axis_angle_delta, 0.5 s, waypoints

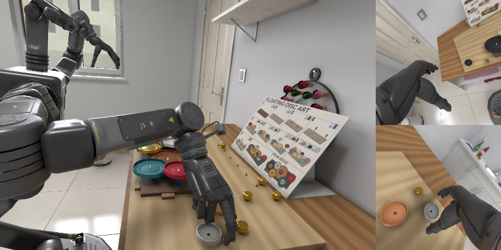R 389 -593 59, 0 0 -100, 13 -99 0, 94, tips 15 -8 124, 24 101 126, 6 101 126, -10 40 66, -21 39 60. L 280 248 348, 0 0 -100, -100 0 0, 96, tips 15 12 123, 21 -106 124, 4 -106 125, -13 -107 122, -28 -104 102. Base. Camera 158 -883 372, 46 84 -27, 89 -46 7

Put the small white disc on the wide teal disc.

right position: -0.2 0.0 -2.8; gripper: 7.2; thumb: 0.0 1.6 0.1; index: 0.0 -1.1 0.0; middle: 0.0 -1.2 0.0; ring: 0.0 0.0 0.0; little: -0.1 0.0 -0.1
base: 0.0 0.0 0.0
